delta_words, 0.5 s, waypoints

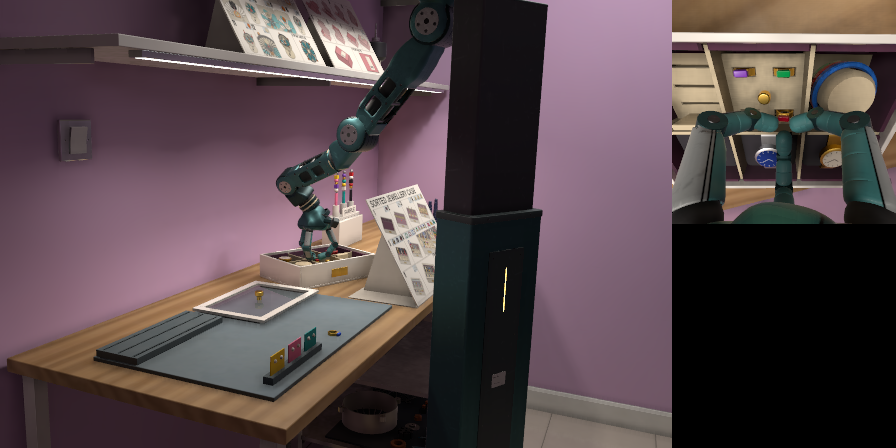R -52 435 1860, 2 100 -3, -98 1 -19, 12, tips 0 -16 137, 14 8 136, -9 5 134. Base. Camera 489, 0 17 98, 100 -2 0

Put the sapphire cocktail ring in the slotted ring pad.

R up 28 tipaway 1 ccw 1 tipleft 2 open 13t500495500i504502500m492505502 B500500500
